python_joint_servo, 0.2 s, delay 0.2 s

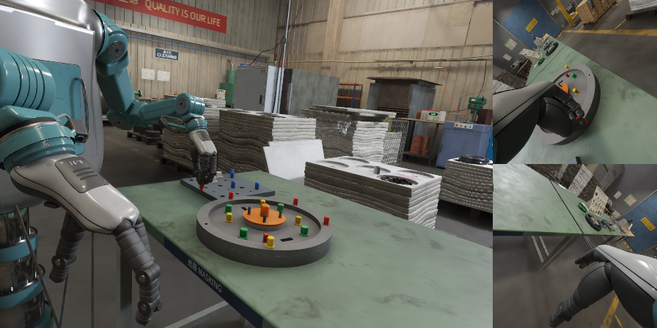R joints 19 11 -11 121 6 -96 15, 473 -206 137, 0 0 -100, 100 0 0, 96, tips 15 -12 123, 21 106 124, 4 106 125. L joints -28 40 23 135 55 -69 -15, 308 334 101, 0 1 -100, -88 48 1, 3, tips 16 -36 124, 24 -53 125, 7 -56 125. Torso joints 352. Base. Camera 693 -434 342, -31 93 -21, 94 34 9
right.servo_j([0.338, 0.196, -0.200, 2.105, 0.098, -1.671, 0.270])
right.gripper.move(0.096)
right.move_thumb(0.015, -0.012, 0.123)
right.move_index(0.021, 0.106, 0.124)
right.move_middle(0.004, 0.106, 0.125)
left.servo_j([-0.484, 0.693, 0.398, 2.353, 0.963, -1.197, -0.260])
left.gripper.move(0.003)
left.move_thumb(0.016, -0.036, 0.124)
left.move_index(0.024, -0.053, 0.125)
left.move_middle(0.007, -0.056, 0.125)
torso.move(0.352)
base.move(0.000, 0.000, 0.000)

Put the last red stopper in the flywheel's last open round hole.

right.servo_j([0.337, 0.196, -0.199, 2.104, 0.099, -1.670, 0.270])
left.servo_j([-0.035, 0.718, -0.065, 2.256, 0.920, -1.296, -0.265])
left.gripper.move(0.000)
left.move_thumb(0.017, -0.050, 0.119)
left.move_index(0.023, -0.048, 0.123)
left.move_middle(0.006, -0.049, 0.122)
